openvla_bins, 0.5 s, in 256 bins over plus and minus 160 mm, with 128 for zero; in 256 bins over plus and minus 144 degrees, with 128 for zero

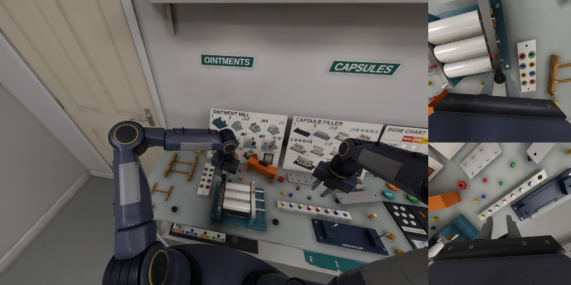R 413 186 575, 0 72 69, 76 45 -47, 30. L 47 155 686, 0 72 69, -89 -31 32, 24. Base. Camera 707, 0 -72 -69

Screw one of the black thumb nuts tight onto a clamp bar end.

128 128 128 128 128 128 69 128 128 128 128 148 148 90 128 128 128
